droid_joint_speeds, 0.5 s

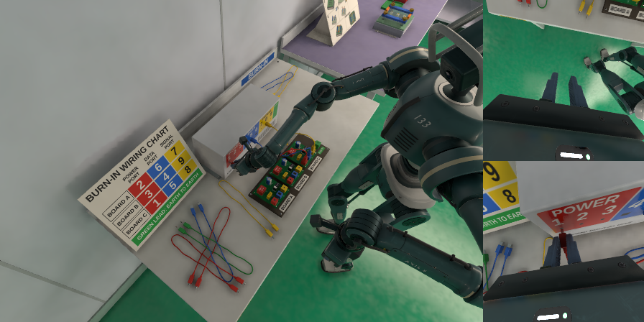R joints 79 -11 -112 38 -123 70 -80, 655 -30 106, 53 -36 -77, -58 -81 -2, 13. L joints -26 104 31 115 104 -83 -8, 382 375 290, 7 -5 -100, -64 -77 -1, 22. Torso joints 476. Base. Camera 626 606 1055, 0 -57 -82, -100 -2 1

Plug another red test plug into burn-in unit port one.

[-0.03, -0.05, 0.00, -0.18, 0.01, -0.06, -0.11, 1.00, -0.01, 0.01, 0.00, -0.01, 0.01, 0.01, 0.00, 0.80, 0.000, 0.000, 0.000, 0.000]
